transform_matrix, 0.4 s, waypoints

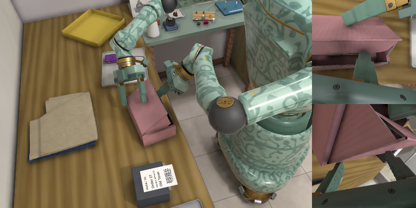R 633 -45 91, 6 74 -67, -70 51 50, 82. L 537 -51 86, 69 -10 -72, -15 -99 0, 0. Base. Camera 691 593 824, -14 -63 -77, -96 28 -6
right matrix: -0.713 -0.698 0.065 0.633 -0.436 0.513 0.739 -0.045 -0.549 0.499 -0.671 0.091; gripper: 0.082
left matrix: 0.713 -0.147 0.686 0.537 -0.106 -0.989 -0.102 -0.051 0.693 0.000 -0.721 0.086; gripper: 0.000
base: 0.000 0.000 0.000

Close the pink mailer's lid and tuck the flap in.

right matrix: -0.597 -0.782 0.180 0.627 -0.444 0.508 0.738 -0.046 -0.668 0.361 -0.650 0.083
left matrix: 0.709 -0.150 0.690 0.540 -0.112 -0.989 -0.100 -0.049 0.697 -0.006 -0.717 0.072
